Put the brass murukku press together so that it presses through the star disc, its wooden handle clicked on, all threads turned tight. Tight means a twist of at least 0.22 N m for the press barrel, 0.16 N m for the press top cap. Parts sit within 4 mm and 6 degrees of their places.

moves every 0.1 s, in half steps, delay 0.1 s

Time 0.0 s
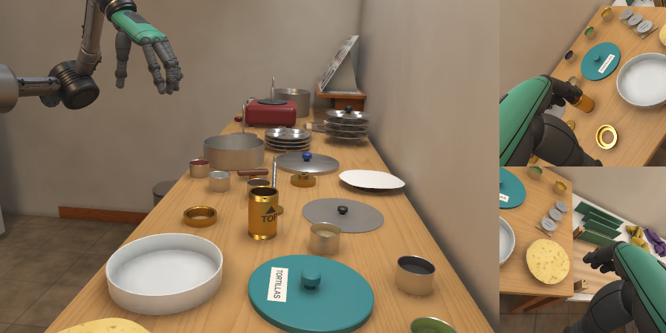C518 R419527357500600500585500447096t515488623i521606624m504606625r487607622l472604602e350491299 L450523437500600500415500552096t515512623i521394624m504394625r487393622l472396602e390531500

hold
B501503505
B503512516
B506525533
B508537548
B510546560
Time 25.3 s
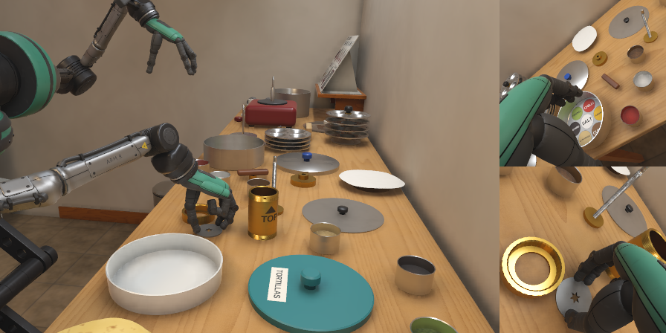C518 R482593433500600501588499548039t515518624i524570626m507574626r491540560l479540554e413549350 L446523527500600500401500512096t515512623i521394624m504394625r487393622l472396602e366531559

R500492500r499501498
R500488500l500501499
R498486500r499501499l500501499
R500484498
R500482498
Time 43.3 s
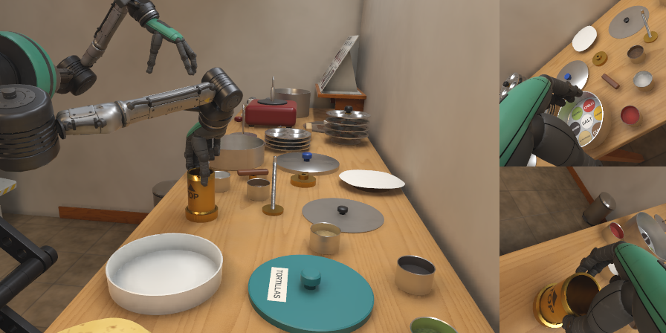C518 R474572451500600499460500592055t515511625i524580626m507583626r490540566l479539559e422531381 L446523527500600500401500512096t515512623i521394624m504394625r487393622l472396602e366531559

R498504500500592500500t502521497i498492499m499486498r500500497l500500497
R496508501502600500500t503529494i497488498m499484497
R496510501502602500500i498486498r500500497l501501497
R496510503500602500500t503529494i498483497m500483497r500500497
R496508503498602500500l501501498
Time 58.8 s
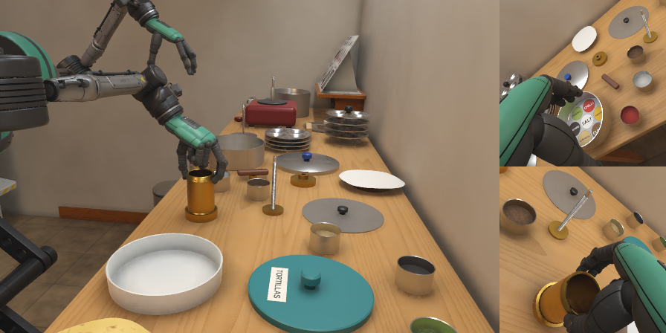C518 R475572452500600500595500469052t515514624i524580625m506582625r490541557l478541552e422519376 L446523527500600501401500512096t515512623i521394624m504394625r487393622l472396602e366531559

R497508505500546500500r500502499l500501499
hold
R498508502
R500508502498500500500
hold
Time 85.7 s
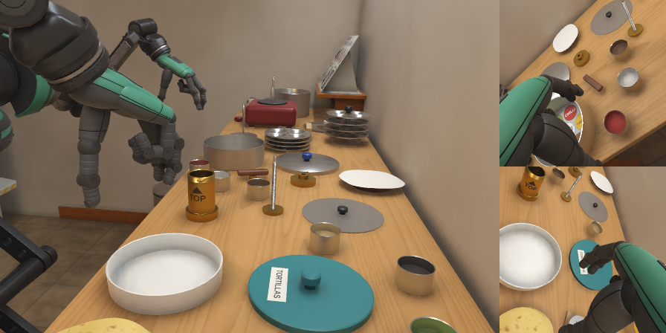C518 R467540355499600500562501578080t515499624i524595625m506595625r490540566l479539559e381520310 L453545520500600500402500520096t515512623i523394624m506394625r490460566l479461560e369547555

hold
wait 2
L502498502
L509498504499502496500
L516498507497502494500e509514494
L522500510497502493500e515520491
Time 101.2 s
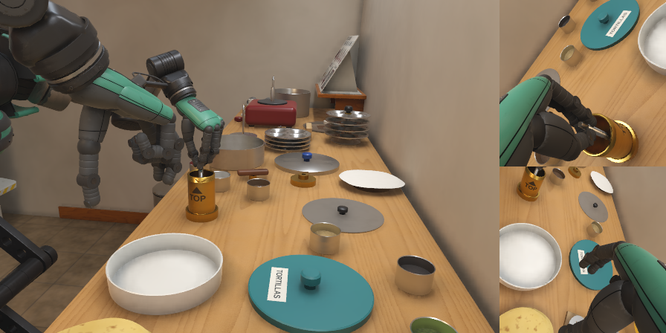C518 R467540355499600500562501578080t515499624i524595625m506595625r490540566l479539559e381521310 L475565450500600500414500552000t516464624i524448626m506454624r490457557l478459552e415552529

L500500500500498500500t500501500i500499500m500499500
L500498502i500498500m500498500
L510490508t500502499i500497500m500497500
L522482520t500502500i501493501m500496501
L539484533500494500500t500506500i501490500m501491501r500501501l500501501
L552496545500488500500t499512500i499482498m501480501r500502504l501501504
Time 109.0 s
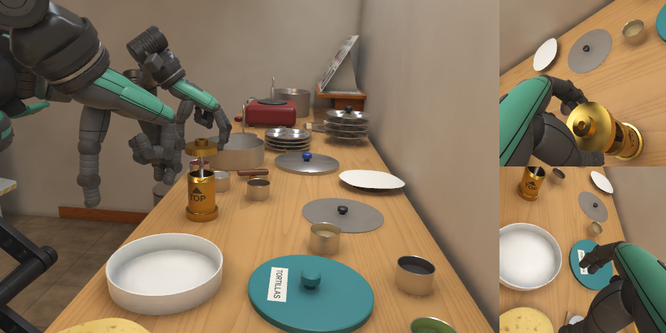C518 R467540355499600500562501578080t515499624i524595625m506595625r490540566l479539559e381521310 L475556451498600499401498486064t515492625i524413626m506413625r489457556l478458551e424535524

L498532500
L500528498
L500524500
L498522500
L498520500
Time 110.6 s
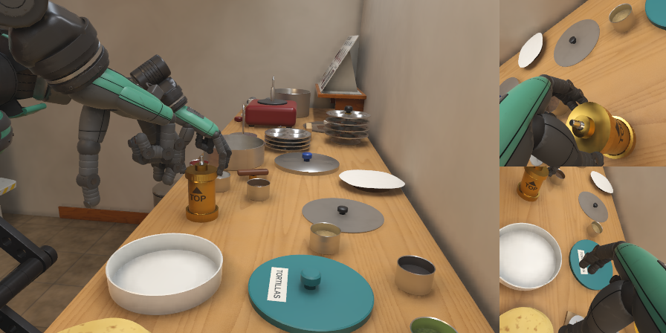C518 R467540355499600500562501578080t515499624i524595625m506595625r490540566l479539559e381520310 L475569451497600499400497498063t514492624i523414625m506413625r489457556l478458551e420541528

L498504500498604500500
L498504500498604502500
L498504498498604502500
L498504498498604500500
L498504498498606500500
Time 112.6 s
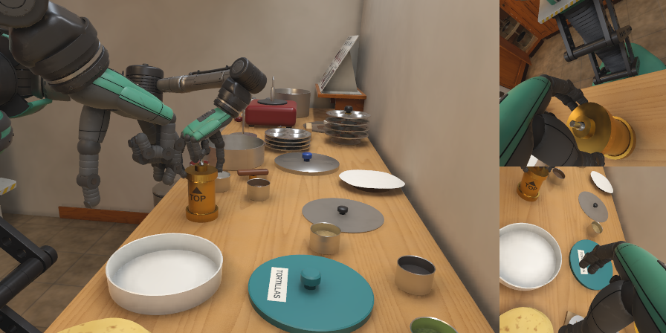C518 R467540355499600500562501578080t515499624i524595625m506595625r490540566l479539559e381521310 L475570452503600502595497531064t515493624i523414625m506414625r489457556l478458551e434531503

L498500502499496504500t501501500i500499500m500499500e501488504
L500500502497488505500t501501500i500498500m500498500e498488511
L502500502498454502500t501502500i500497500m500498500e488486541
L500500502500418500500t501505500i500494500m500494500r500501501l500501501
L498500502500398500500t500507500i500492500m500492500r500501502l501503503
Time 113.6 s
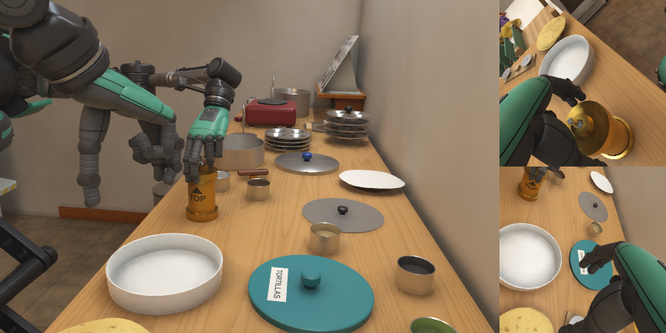C518 R467540355499600500562501578080t515499624i524595625m506595625r490540566l479539559e381521310 L475570452499600501517499598084t515503624i524404625m506404625r490459562l478460556e421530530

L500498500500396498500r500500501l500500502
L500500498500398498500r500500501l501501502
L500500498500400498500l501500501
L502498500500398498500l500500501
L502498500500396498500l500500501e519482482
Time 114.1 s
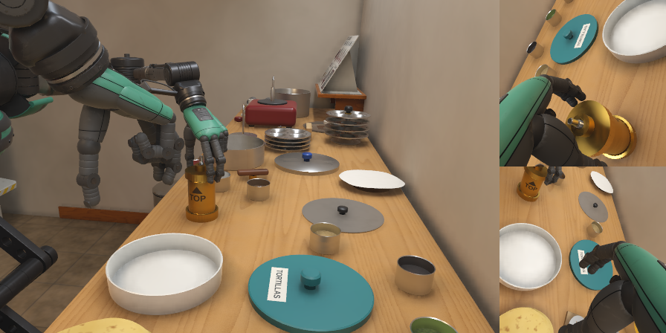C518 R467540355499600500562501578080t515499624i524595625m506595625r490540566l479539559e381521310 L474570452499600501432499573084t515503624i524404625m506404625r490460566l479461559e413526540

L502496498500396498500
L502498500502394498500
L500500500502394500500e554492434
L500498500502394500500
L500498500502398500500
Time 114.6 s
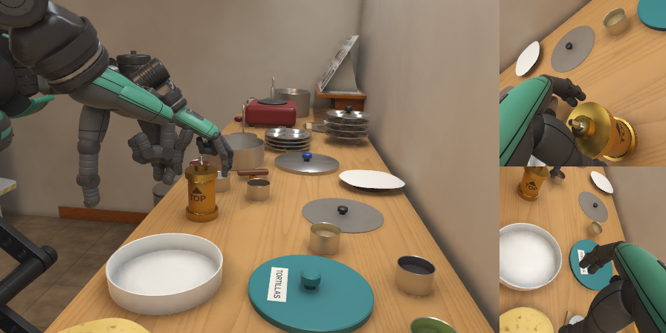C518 R467540355499600499562501578080t515499624i524595625m506595625r490540566l479539559e381521310 L475570451499600499401499489084t515503624i524404625m506404625r490460566l479461560e421524530

L498498498502428500500
L498500498502468502500
hold
L498500502
hold
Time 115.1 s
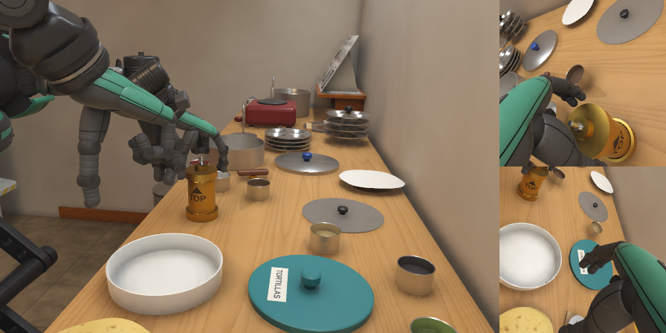C518 R467540355499600500562501578080t515499624i524595625m506595625r490540566l479539559e381521310 L475570451500600500419500441084t515503624i524404625m506404625r490460566l479461560e429524518

hold
Lt500495500i500505500m500504500
L498498500500502500500t500489500i500511500m500510500
L496498501500504500500t500487500i500513500m500512500
L496498501500506500500t500488500i500513500m500512500
L498500500500522500500t500497500i500501500m500500499
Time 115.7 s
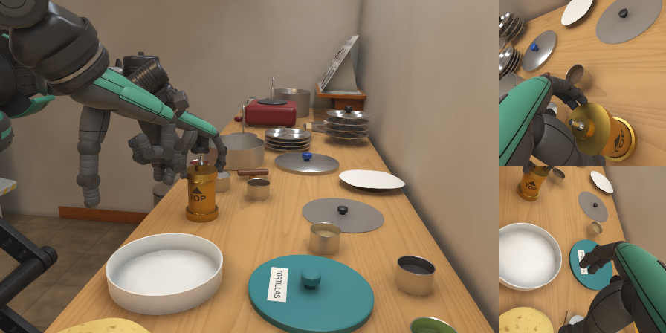C518 R467540355499600500562501578080t515499624i524595625m506595625r490540566l479539559e381521310 L475570451500600500418500442069t515496624i524412625m506411626r490460566l479461560e428524519

L498502500500558500500t500488500i499505500m500503499r500500498l500500498
L498506500500588502500t500479499i499509500m500508499r500500497l501500497
L498506500500602502500t501475498i499512500m500511499
L498506500500606502500r500500497l501499497
L498508500498606502500t500476497i499514499m500513498r500500497
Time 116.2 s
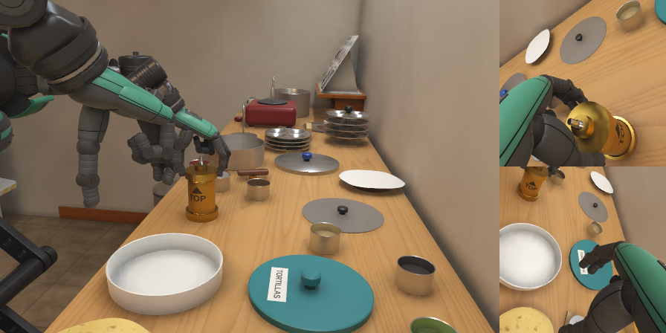C518 R467540355499600500562501578080t515499624i524595625m506595625r490540566l479539559e381521310 L474570451499600501401499485064t516493624i524414625m506413625r490460564l479461557e421525531

L498508500498604502500l500500498
L498506500498604502500r500500497l500500498
L496506501498606502500
L496506503499606504500r500499497l500499498
L496506501499606504500
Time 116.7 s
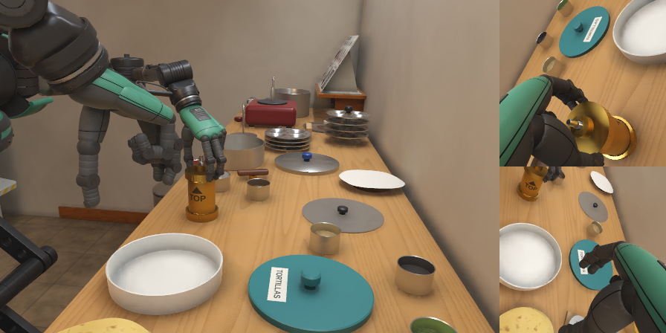C518 R467540355499600500562501578080t515499624i524595625m506595625r490540566l479539559e381521310 L474570451500600501437499577063t514492624i524414625m506413625r490460560l479460554e412527540

L496506501498606502500
L496506501498606502500t503476497r500499498l500499498
L496506501501606504500
L496506501501606504500
L496506501500606502500t504476498r500498499
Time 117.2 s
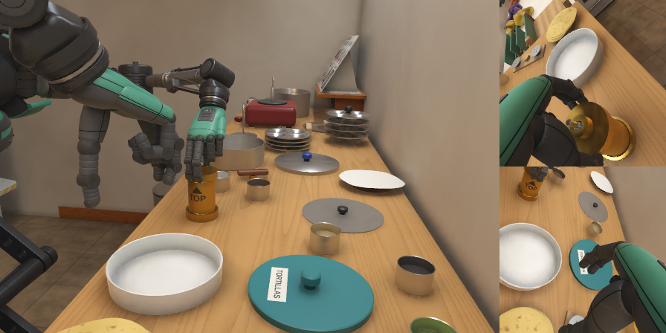C518 R467540355499600499562501578080t515499624i524595625m506595625r490540566l479539559e381521310 L474570452501600500516500599064t514493624i524414625m506414625r490459557l478459551e422532529

L496506501500606502500
L496506501502606502500
L496506501502590502500
L496506501502550502500t503474498m500511499
hold
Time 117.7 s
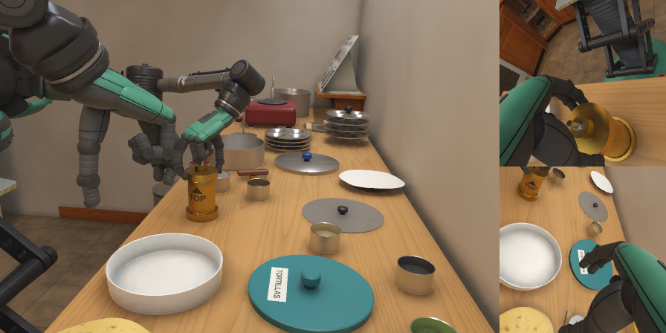C518 R467540355499600500562501578080t515499624i524595625m506595625r490540566l479539559e381521310 L474571452501600499592500540064t515494624i524416625m506415625r490457556l478458551e433531506

L496506503502502502500
hold
Lt502484500i499507500m500506500e500494500
L498502502502498502500t501497500i500501500m500501500
L498498502502496502500t501501500i500499500m500499500e500488502
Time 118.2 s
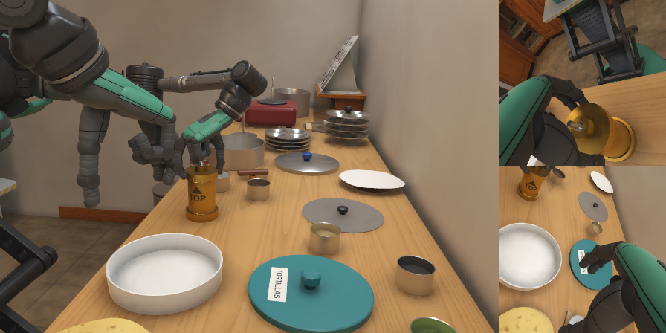C518 R467540355499600500562501578080t515499624i524595625m506595625r490540566l479539559e381521310 L474571452500600500594500534064t515495624i524416625m506416625r490457556l478458551e433530505

L500498502500494502500t501501500i500498500m500499500e501488504
L500498502500478502500t501501500i500498500m500498500e497492517
L500498502500442500500t501502500i500498500m500498500
L500498500502412500500t500506500i500492500m500492500r500502502l500501502
L498500502502398500500t500506500i500490500m500491500r500501504l500501503
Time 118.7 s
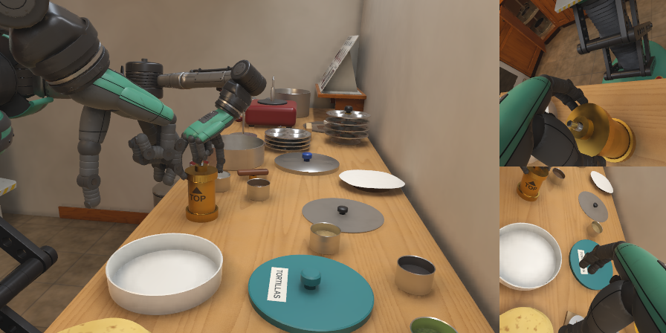C518 R467540355499600500562501578080t515499624i524595625m506595625r490540566l479539559e381521310 L474570452499600501585500552070t515498624i524413625m506413625r490457556l478458551e432528509

L498500500500396500500i500493500r500503504l501502506
L498500500500394498500t500501500m501497500r500501506l500500504
L500498498500394498500r500501503l500500502
L500500500500396498500t500499500r500500502l500500502e446486570
L500500500500396498500r500500502
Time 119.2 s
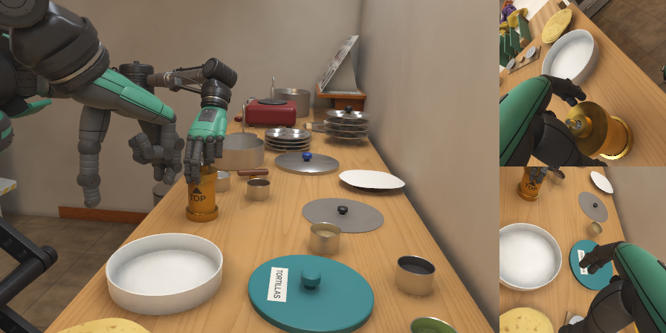C518 R467540355499600500562501578080t515499624i524595625m506595625r490540566l479539559e381521310 L474570452499600502519498598085t515504624i524404625m506404625r490460562l478460556e420531531

L500500500500398498500
L500500498500400498500r500500502l501500501
L500500498502400498500r500500502l501500501
L500498500502400498500
L500498500502398498500l500501501
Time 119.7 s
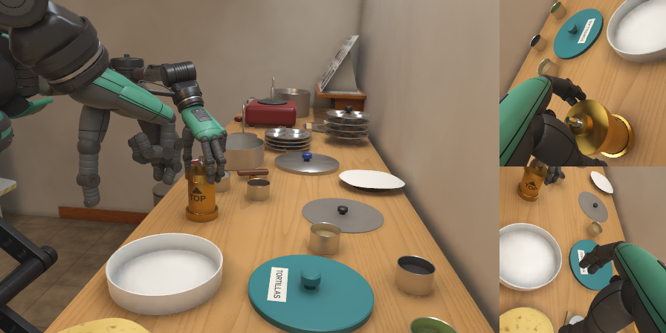C518 R467540355499600500562501578080t515499624i524595625m506595625r490540566l479539559e381521310 L474571452499600501427498569084t515503624i524404625m507404625r490460565l479460558e413527540

L500498500502396498500e539492460
L500498498502394498500
L500498498502394498500e556488430
L500500500502396500500
L500498500504406499500e548486421
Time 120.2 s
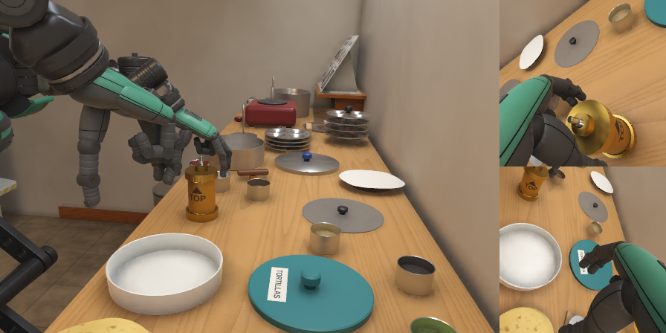C518 R467540355499600499562501578080t515499624i524595625m506595625r490540566l479539559e381521310 L474570451499600500401499483084t515503624i524404625m507404625r490460566l479461559e422525529

L498498500504440499500
L498498500
hold
hold
hold
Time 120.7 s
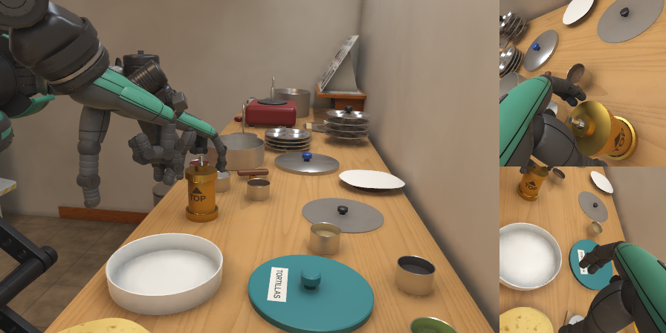C518 R467540355499600500562501578080t515499624i524595625m506595625r490540566l479539559e381521310 L474570452500600501419500442084t515503624i524404625m507404625r490460566l479461559e428523518

hold
hold
L500502500
hold
hold
hold
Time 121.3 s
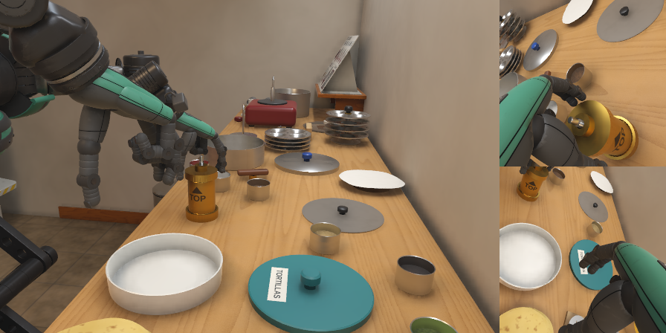C518 R467540355499600500562501578080t515499624i524595625m506595625r490540566l479539559e381521310 L474571452499600501419500442084t515503624i524404625m507404625r490460566l479461559e429524518

Lt500495500i500504500m500503500
L500498500498502500500t500490500i500509500m500509500
L500496498498504500500t500487500i500512500m500512500
L500496498498506500500t500487500i500512500m500512500
L502496500498516498500t500499500i500501500m500504500
L502500500498550500500t500490500i499504500m500503499r500500499l500500499
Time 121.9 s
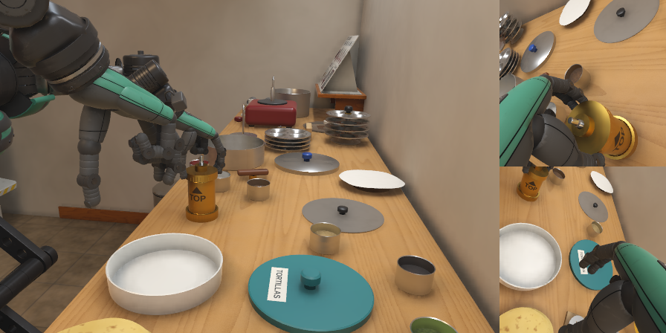C518 R467540355499600500562501578080t515499624i524595625m506595625r490540566l479539559e381521310 L474570451499600500416499445066t515494624i524413625m507413626r490460566l479461559e428524519

L500502498500584500500t501480499i499508500m500507499r500500497l501500497
L498506500500600500500t502473498i499511500m500510499
L500508500498604500500t502475498i499511500m500510499r500500497l501499497
L500508500498604502500t502475497i499513499m500512498r500500497l501499497
L500506500500604502500
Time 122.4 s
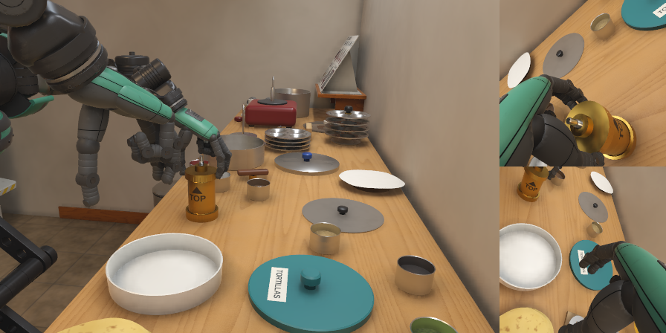C518 R467540355499600500562501578080t515499624i524595625m506595625r490540566l479539559e381521310 L474570451499600500402499520064t515492624i524413625m506413625r491460562l479461556e418525534

L498506500498604502500r500500497l500500498
L498506500498604502500
L496506501498604502500r499499497l500500498
L496506499498606502500
L496506499498606502500
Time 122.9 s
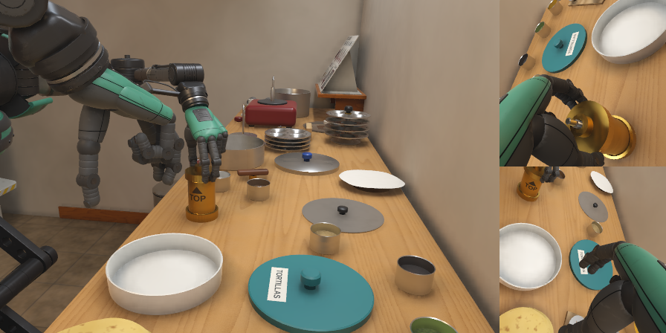C518 R467540355499600500562501578080t515499624i524595625m506595625r490540566l479539559e381521310 L474571452500600501457499590064t515492624i524413625m506413625r490459558l479460553e413527540

L496506499498606502500i499513500r500499499l500499499
L496508499498606502500
L496506499500606502500
L494506499501606504500r500499499l500499499
L494506499501606504500
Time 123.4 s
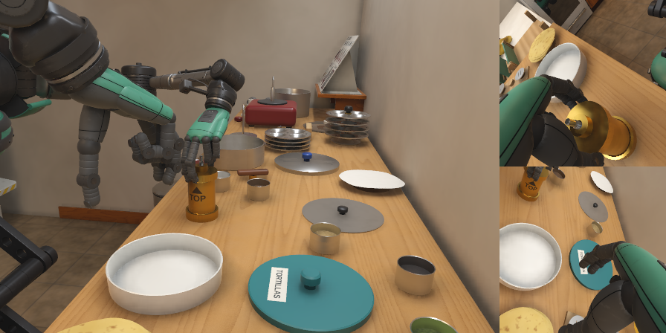C518 R467540355499600499562501578080t515499624i524595625m506595625r490540566l479539559e381521310 L475571452501600499548500588064t514492624i524414625m506413625r490458557l478459551e424532526

L496506499502606502500
L494506501502596502500
L494504501503560504500
hold
hold
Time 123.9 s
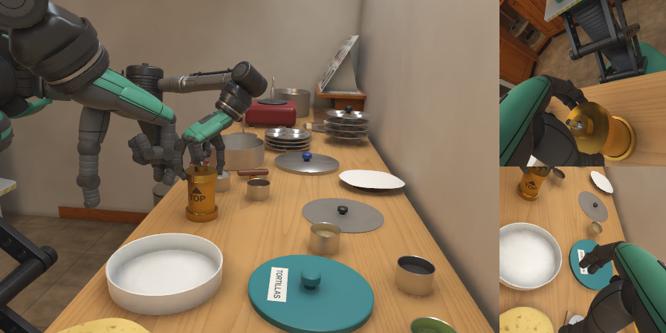C518 R467540354499600500562501578080t515499624i524595625m506595625r490540566l479539559e381521310 L475571452500600499594500534064t515494624i524415625m506414625r490458556l478458551e433531505

Lt502475498i499510500m500510499r500499500e500494500
L496500501t501488500i500505500m500505500
L496496501504496501500t501500500i501500500m501500500r500501500
L496496501504494501500t500501500i500499500m500499500r500501500e500488502
L498496500502488502500t501501500i500498500m500498500
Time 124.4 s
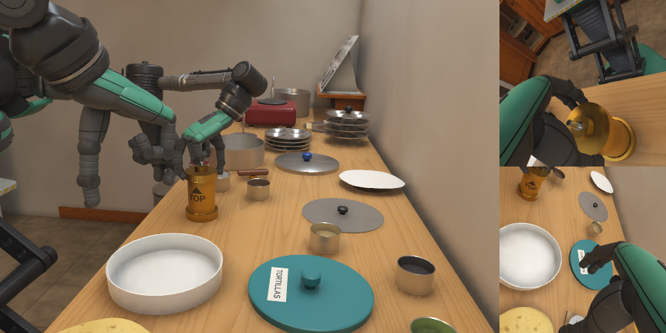C518 R467540355499600500562501578080t515499624i524595625m506595625r490540566l479539559e381521310 L474571452500600500594500534066t514495624i524414626m506414625r490457556l478458551e433529505

L498496500502454502500t501501500i499497500m500498500e489494537
L498498500502418500500t501502500i500496500m500497500
L498498502500400500500t501508500i500492500m500492500r500502502l500500503
L498500502500396498500t500507500i500493500r500501506l500501503
L498500500500394498500t500504500m500495500r500501506l501502506
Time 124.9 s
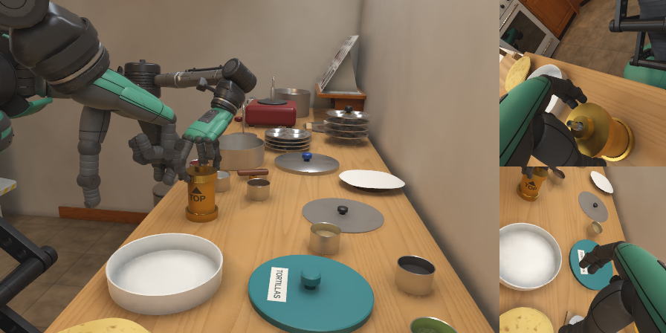C518 R467540355499600500562501578080t515499624i524595625m506595625r490540566l479539559e381521310 L474571452499600502559499581080t515502624i524407626m506407625r490459558l478459552e429529517

L498498498500394498500l500501504
L498498500500394498500t500499500r500500502l500500503
L498500500500396498500r500500502l500500502
L500502500500398498500e460480545
L500500500500400498500r500500502
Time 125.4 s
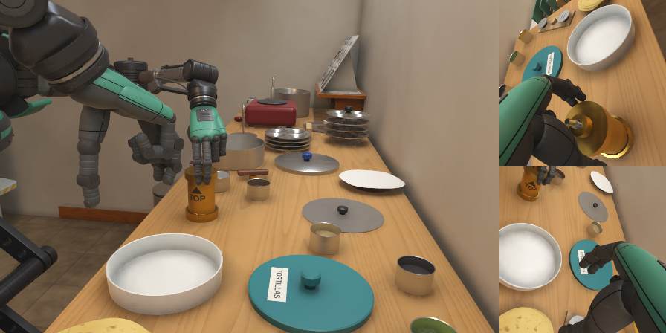C518 R467540355499600500562501578080t515499624i524595625m506595625r490540566l479539559e381521310 L474571452499600502469498595084t515503624i523404626m506404625r490460564l478460558e416529536

L500498500500400498500r500500502l500500501
L500498498500400498500
L502500498500398498500l501501501
L502500500502396498500e537492462
L502498500502394498500
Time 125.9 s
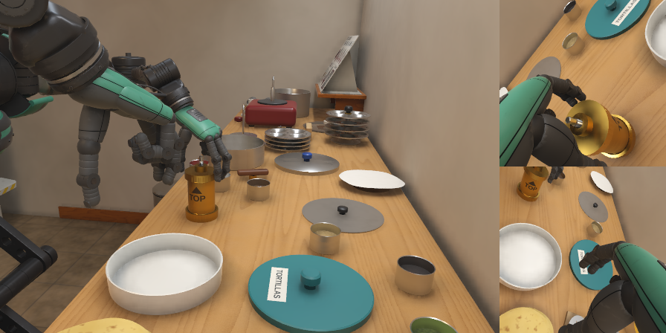C518 R467540355499600500562501578080t515499624i524595625m506595625r490540566l479539559e381520310 L474571451499600501406499535084t515503624i523404626m506404625r490460566l479461559e414526538

L500498500502394498500e556490430
L498498498502394498500
L498498500504398499500e553486414
L498498500504430499500
L500498500502468500500
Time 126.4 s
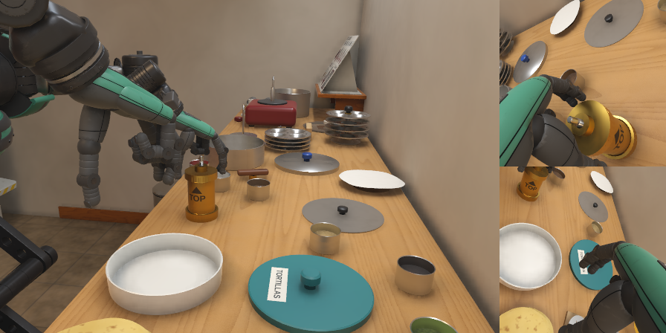C518 R467540355499600499562501578080t515499624i524595625m506595625r490540566l479539559e381521310 L474570451500600500415500447084t515503624i523404626m506404625r490460566l479461559e427524522

hold
L498500502
hold
hold
Lt500494500i500504500m500504500
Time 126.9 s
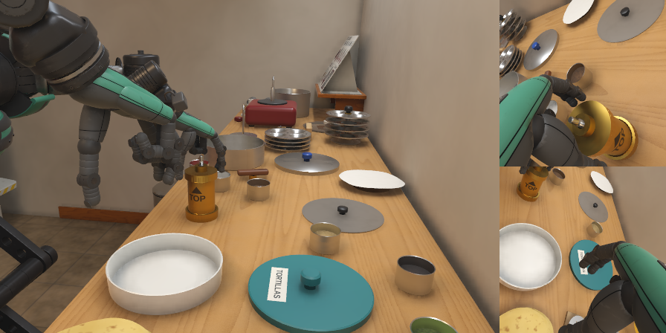C518 R467540355499600500562501578080t515499624i524595625m506595625r490540566l479539559e381521310 L474570451500600501419500442084t515503624i523404626m506404625r490460566l479461559e429523518

L500500500500504502500t500489500i500509500m500510500
Lt500487500i500511500m500512500
L500498502500506500500t500487500i500511500m500512500
L500500500500522500500t500498501i500500499m500501500
L500502500498558500500t500488500i500503500m500504499r500500498l500500499
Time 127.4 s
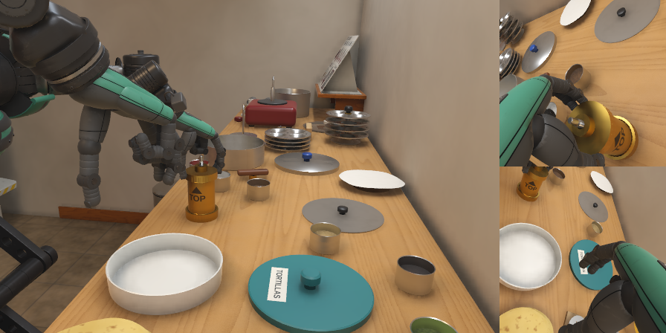C518 R467540355499600500562501578080t515499624i524595625m506595625r490540566l479539559e381521310 L474570451499600501416500445066t515494624i524413626m506413626r490460566l479461559e428523519

L500504500498588502500t501478498i499507500m500508498r500500497l500500497
L500504500498602502500t502475497i499511500m500511498
L500504500498604502500r500500497l501500497
L500506500498606500500t501476497i499513500m500513498r500500497
L500506498498606502500l501499498
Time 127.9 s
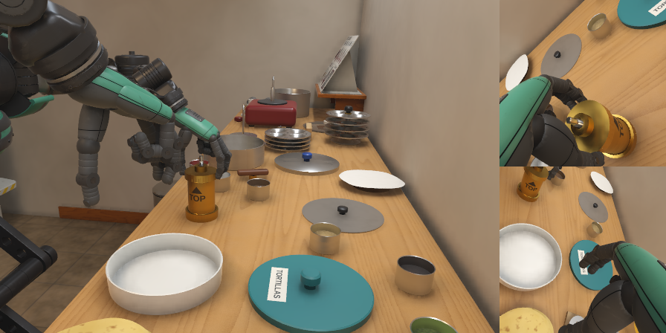C518 R467540355499600500562501578080t515499624i524595625m506595625r490540566l479539559e381521310 L474571451499600501401498514064t515492624i523412625m506413625r491460563l479461556e418524534

L498506498498606502500r499500497l500500498
L498506498498604502500
L498506500498604502500r500499497l500500498
L498504498499606504500
L496504499499606504500
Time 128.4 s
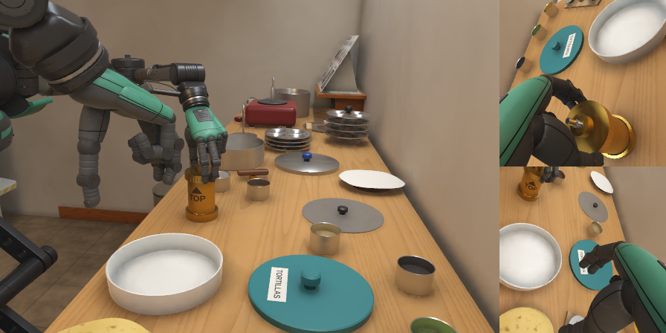C518 R467540355499600500562501578080t515499624i524595625m506595625r490540566l479539559e381521310 L474571452501600501461499592064t514492624i523413625m505413625r490460558l479461553e413527539

L496506499499606504500r499499499l500499499
L496506499499606504500
L494506499499606504500
L494506499500606502500t503475497r500499499l500499499
L496506499500606502500
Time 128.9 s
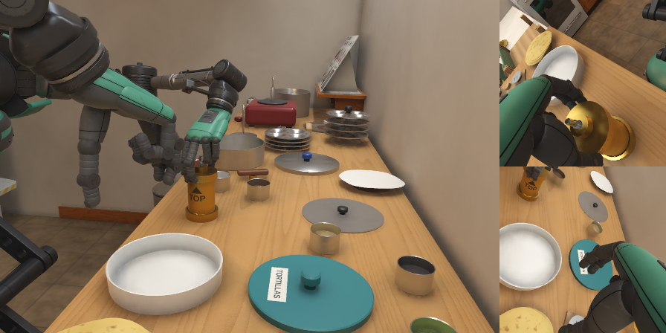C518 R467540355499600499562501578080t515499624i524595625m506595625r490540566l479539559e381521310 L474571452500600500542500591064t513492624i523413625m505413625r490459557l479460552e425532524

L496504499502606502500
L496504501503590504500
L496504501503552504500
hold
Li500510500m501510499r500499499
